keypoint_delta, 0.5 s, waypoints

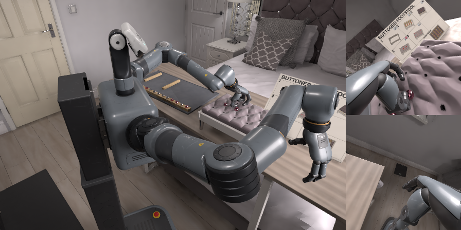R 406 524 512, -16 89 42, 34 45 -83, 96, tips 17 -13 122, 29 102 125, 6 107 124, -18 107 121. L 330 615 976, 0 100 1, -89 0 -45, 15, tips 17 -24 108, 26 -68 109, 6 -44 72, -13 -41 64. Base. Camera 767, -1 56 83, 100 2 0

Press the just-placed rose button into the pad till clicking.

R500500500t500500500i501503498m500500500r500500500 L504513503496501497504501501t500500500i500500500m500500503r500500502 B500500500
